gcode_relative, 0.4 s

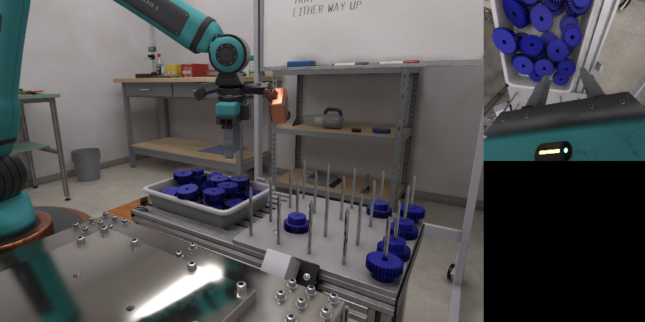R 715 133 127, -2 6 -100, -7 100 6, 59. Camera 960 -615 300, -27 93 -25, 96 28 -1

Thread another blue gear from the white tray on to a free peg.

G91 G1 X-92.6 Y5.6 Z-8.7 A1.2 B0.4 C6.4 S58.5
